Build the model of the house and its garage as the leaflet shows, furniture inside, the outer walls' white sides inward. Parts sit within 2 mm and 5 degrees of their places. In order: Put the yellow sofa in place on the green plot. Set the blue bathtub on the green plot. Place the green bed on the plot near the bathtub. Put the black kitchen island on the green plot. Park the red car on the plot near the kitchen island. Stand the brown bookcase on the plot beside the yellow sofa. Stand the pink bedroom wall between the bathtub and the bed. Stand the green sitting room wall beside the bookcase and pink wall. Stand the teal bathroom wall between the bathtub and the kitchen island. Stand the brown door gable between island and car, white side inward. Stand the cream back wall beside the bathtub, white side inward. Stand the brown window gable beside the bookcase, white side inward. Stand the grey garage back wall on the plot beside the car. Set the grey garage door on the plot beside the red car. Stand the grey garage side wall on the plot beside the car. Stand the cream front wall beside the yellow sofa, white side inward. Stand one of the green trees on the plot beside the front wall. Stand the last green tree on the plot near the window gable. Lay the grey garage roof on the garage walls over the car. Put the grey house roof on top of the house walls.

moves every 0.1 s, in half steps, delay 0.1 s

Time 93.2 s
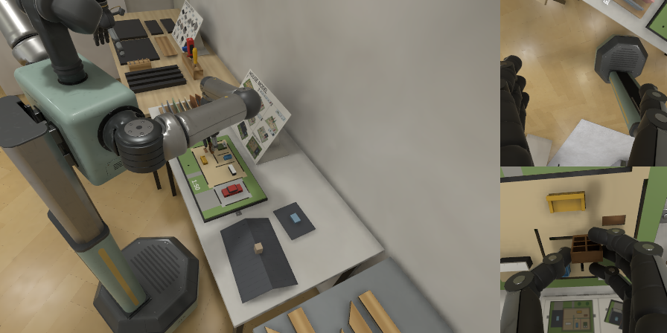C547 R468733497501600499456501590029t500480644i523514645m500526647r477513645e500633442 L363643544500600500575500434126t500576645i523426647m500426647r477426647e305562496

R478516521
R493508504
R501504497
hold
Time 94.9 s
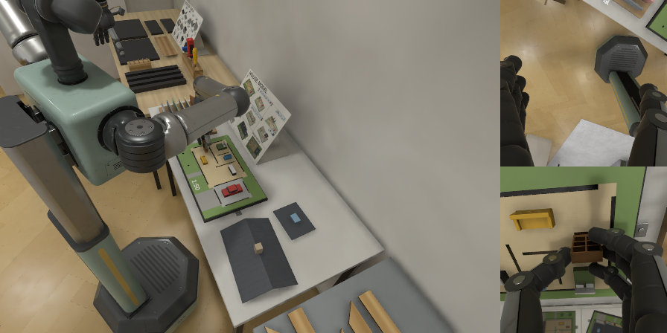C547 R460737505501600500457501590029t500479645i523514645m500526647r477512645e493636447 L363643544500600500575500434126t500576645i523426647m500426647r477426647e305562496

R501508497
R501510497
R501510497
R501508497
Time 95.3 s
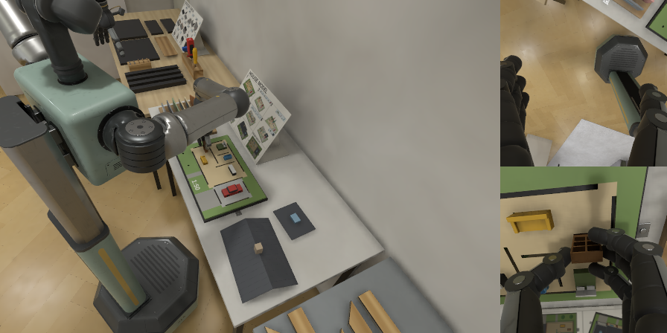C547 R460739505501600500458500591029t500479645i523514645m500526647r477512645e493637447 L363643544500600500575500434126t500576645i523426647m500426647r477426647e305562496

R501506497
hold
R499500498
hold
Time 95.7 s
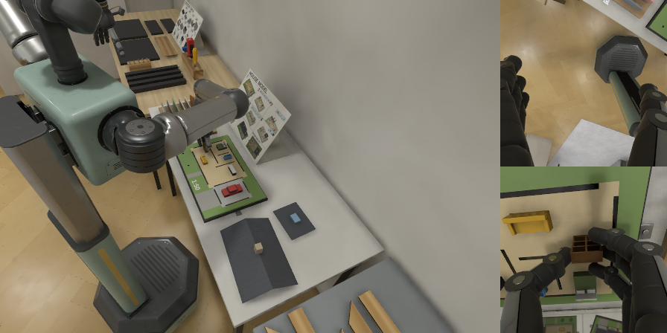C547 R461741505502600500458500591029t500479645i523514645m500526647r477512645e493638447 L363643544500600500575500434126t500576645i523426647m500426647r477426647e305562496

hold
hold
L498498497
L494500499501496497500
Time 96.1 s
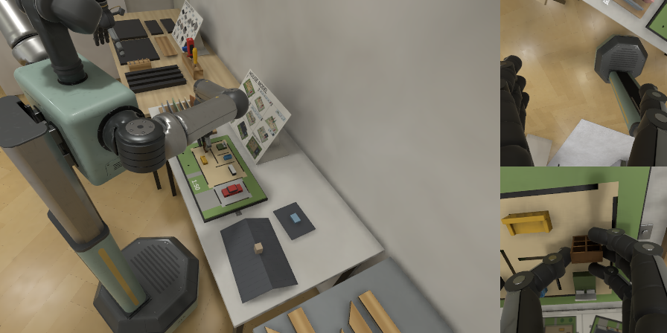C547 R460741505502600500458500591029t500479645i523514645m500526647r477512645e493639447 L363643544500600500575500434126t500576645i523426647m500426647r477426647e305562496

L489502502501490497500
L484506505500486496500
L479510508500482493500
L474514511499478491500
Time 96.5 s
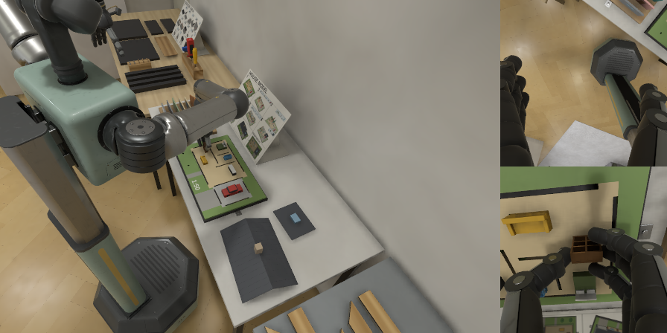C547 R460741505501600500458500591029t500479645i523514645m500526647r477512645e493638447 L361644546503600500580497441126t500576645i523426647m500426647r477426647e302564496

L470518512498472489500
L468524513497470488500e463534502
L470532512497466488500e462540503
L471540511494464487500e460552508
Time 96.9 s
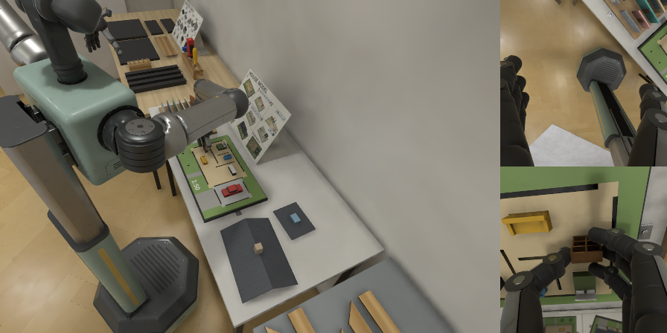C547 R460741505502600500458500591029t500479645i523514645m500526647r477512645e492638447 L354649549513599500591489459126t500576645i523426647m500426647r477426647e293572495

L475548509491464486500e462562512
L479556508489462486500e465570515
L487562506487462487500e471574521
L498568501484464489500e477576527
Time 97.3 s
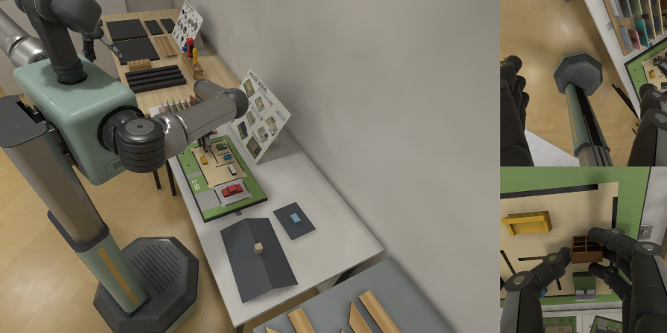C547 R460741505502600500458500591029t500479645i523514645m500526647r477512645e492638447 L349659552522597498596478484126t500576645i523426647m500426647r477426647e284585497

L511572498483466492500e482582532
L521576496483468492500e491584534
L533578493481470493500e497584537
L543574490482474497500e512578545
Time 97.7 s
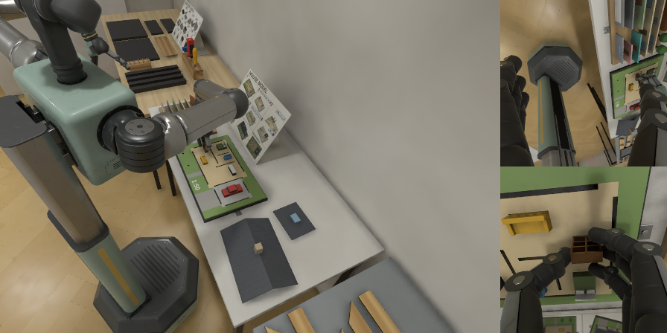C547 R460741505502600500458500591029t500479645i523514645m500526647r477512645e493638447 L352678552533594491594469517126t500576645i523426647m500426647r477426647e279603502

L553572486481476500500e525574551
L557568485483478503500e529564550
L560560483485482507500e538556554
L562554482488486510500e546548554
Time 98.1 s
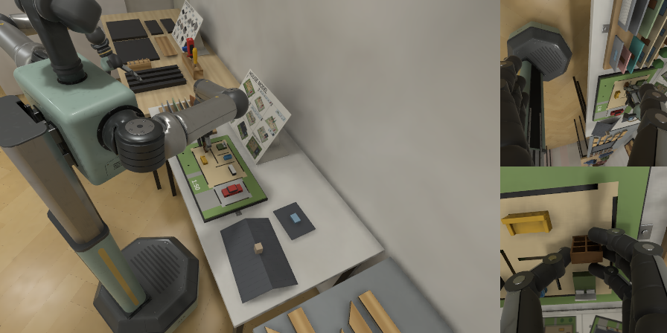C547 R460741505502600500458500591029t500479645i523514645m500526647r477512645e493638447 L362693551535592485589472536126t500576645i523426647m500426647r477426647e283618512

L561546485490488511500e551540551
Re498500501 L558542487494488513500e555528550
L553534490498490515500e557514549
L551530494502490518500e563504552
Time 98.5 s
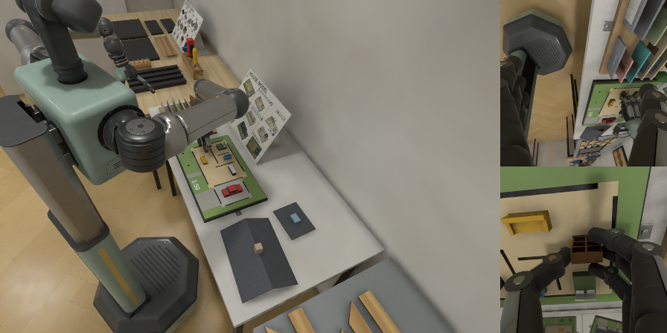C547 R460741505501600500458500591029t500479645i523514645m500526647r477512645e493638447 L377704548529594480587484547126t500576645i523426647m500426647r477426647e293627523

L541524498504492518500e561498544
L532516501507492519500e557492535
L525510506509492518500e555486534
L518506510511494517500e552482526
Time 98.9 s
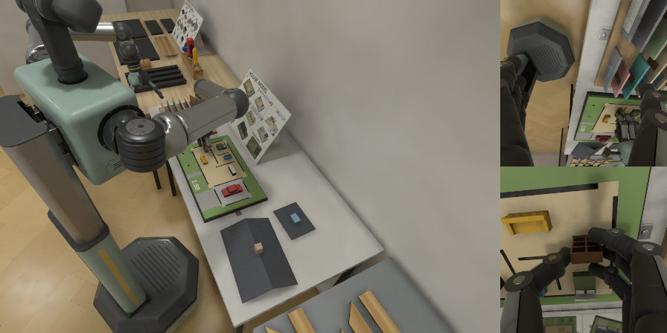C547 R460741505501600500458500591029t500479645i523514645m500526647r477512645e493638447 L385710549516597484585495553126t500576645i523426647m500426647r477426647e306627532

L513502513511494514500e544478522
L511498514513494513500e542478518
L507496515512494511500e537478514
L504496514511494510500e531480511
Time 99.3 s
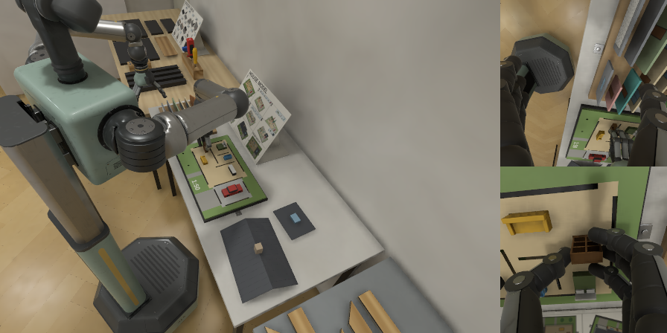C547 R460741505502600500458500591029t500479645i523514645m500526647r477512645e493638447 L388711552506600493583499556126t500576645i523426647m500426647r477426647e315622537

L503494512510496508500e527484509
L501494509507498507500e521488508
L499496503505498504500e512492504
L500496500
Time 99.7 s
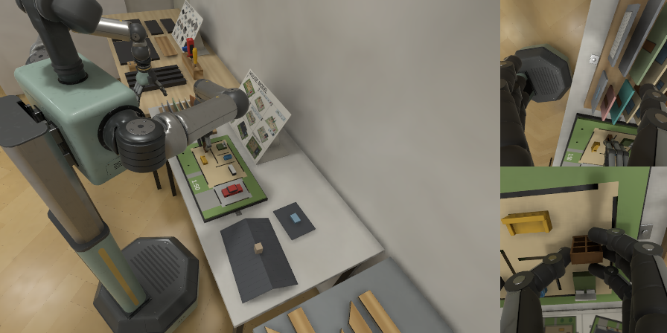C547 R460741505501600500458500591029t500479645i523514645m500526647r477512645e493638447 L388710556500600499581500559126t500576645i523426647m500426647r477426647e320618539

hold
hold
hold
hold
L500498496
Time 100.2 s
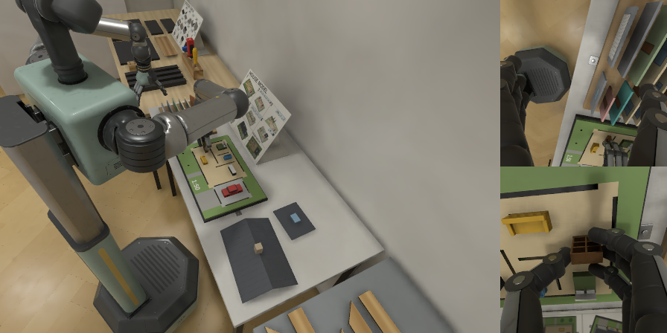C547 R460741505502600500458500591029t500479645i523514645m500526647r477512645e493638447 L388710556500600500581500559126t500576645i523426647m500426647r477426647e321618539

L499496494
L499496494
hold
hold
Rt500507498m500485496 L492498495499498503500t500499500i500501500m500501500r500501500
